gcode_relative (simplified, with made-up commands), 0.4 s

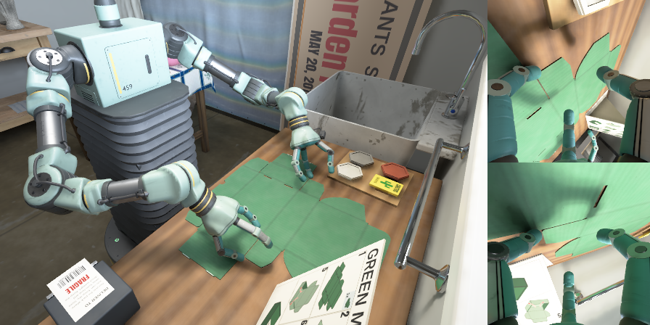R 694 -150 814, 60 35 -72, 28 75 60, 84, tips 0 -49 147, 44 25 147, -44 25 147. L 696 170 817, 61 -33 -72, 79 36 49, 85, tips 0 51 147, 44 -25 147, -44 -25 146. Base. Camera 931 -494 1362, -49 63 -60, 79 61 0

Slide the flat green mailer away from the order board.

T1 G91 G1 X-61.8 Y-3.1 Z-1.0 A-1.5 B2.6 C0.0 S87.0
T1 M100 (thumb) 0.0 -2.2 0.5
T2 G91 G1 X-61.0 Y-7.0 Z-2.3 A1.2 B2.3 C0.1 S86.6
